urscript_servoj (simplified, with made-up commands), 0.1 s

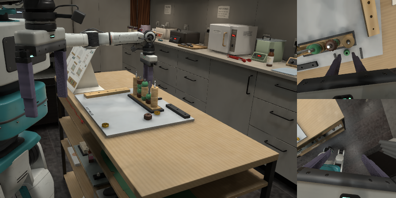R joints 130 52 -96 123 -56 97 -108, 318 -195 274, 0 0 -100, 0 -100 0, 128. L joints 65 78 -59 59 -98 94 13, 401 662 86, 0 0 -100, -55 84 0, 44. Torso joints 388. Base. Camera 655 -749 493, -16 93 -32, 98 18 3
right: servoj([2.2614, 0.9011, -1.6836, 2.1485, -0.9773, 1.6974, -1.8800])
right: rq_move(0)
left: servoj([1.1406, 1.3625, -1.0210, 1.0365, -1.7077, 1.6410, 0.2240])
left: rq_move(167)
set_torso([0.388])
set_base([0.000, 0.000, 0.0000])

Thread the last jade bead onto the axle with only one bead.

right: servoj([2.2612, 0.8996, -1.6837, 2.1475, -0.9772, 1.6973, -1.8797])
left: servoj([1.1036, 1.3573, -1.0299, 1.0249, -1.6928, 1.5967, 0.2171])
set_base([0.000, 0.000, 0.0004])
